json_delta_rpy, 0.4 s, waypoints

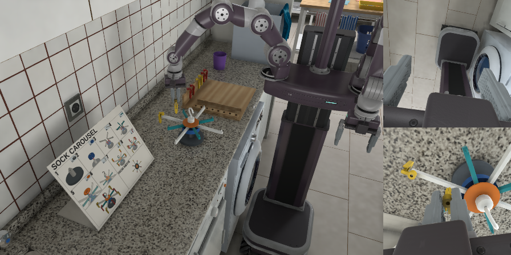R 222 -608 195, -1 0 -100, -50 87 0, 14. L 383 156 280, 0 0 -100, 0 -100 0, 94. Base. Camera 1375 -45 971, -74 -31 -59, -39 92 0

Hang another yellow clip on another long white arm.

{"right": {"position": {"x": 131.4, "y": 74.2, "z": 0.5}, "rotation": {"roll": 0.8, "pitch": -0.8, "yaw": -22.9}, "grip": 0.00}, "left": {"position": {"x": 0.2, "y": 0.0, "z": -0.1}, "rotation": {"roll": -0.1, "pitch": 0.1, "yaw": 0.0}}}
